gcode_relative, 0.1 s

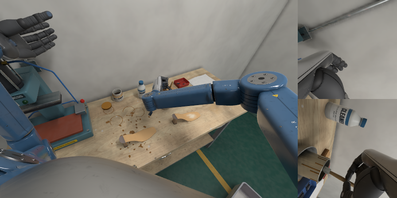R 808 94 169, 69 -66 -31, 70 71 5, 0, tips 25 53 154, 27 78 157, 9 64 89, -15 61 80, -31 59 72. L 518 572 597, 90 -39 17, -43 -81 40, 136, tips 21 15 175, 30 -148 177, 6 -149 178, -18 -150 173, -40 -147 146. Camera 135 31 724, 67 22 -71, 32 -95 0

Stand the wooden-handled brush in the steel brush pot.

T1 G91 G1 X-0.2 Y-0.2 Z-9.4
